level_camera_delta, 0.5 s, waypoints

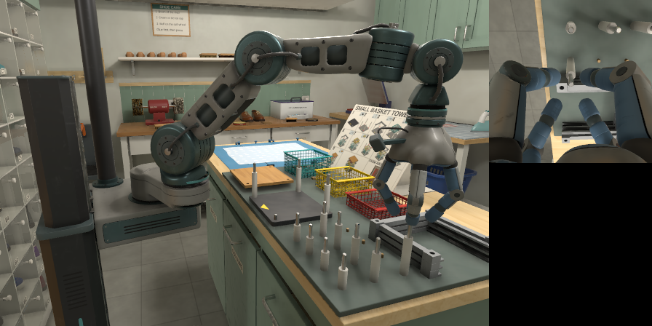R 310 243 551, 0 100 0, 46 -1 89, 41, tips 0 -30 157, 29 0 157, 0 30 158, -30 0 157. Base. Camera 391, 0 26 96, 100 1 0

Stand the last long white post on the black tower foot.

R500523501499500501490t500505500i495500500m500495500r504500500 B500500500
